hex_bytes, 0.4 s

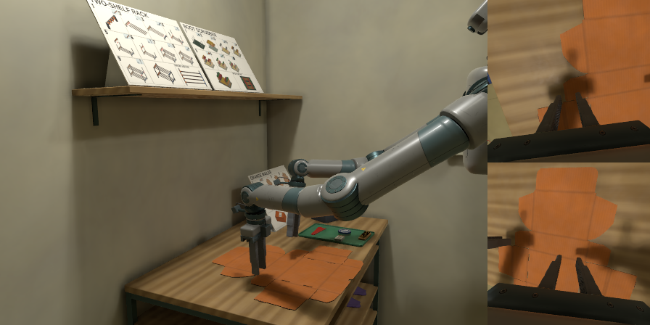R 180 486 1493, -13 97 -21, 52 25 82, 36. L 40 531 1273, 5 100 8, 53 -9 85, 36. Base. Camera 1412, 0 13 99, 100 2 0

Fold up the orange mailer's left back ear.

80D882A50800800800B7C800800800800800800B88800800800
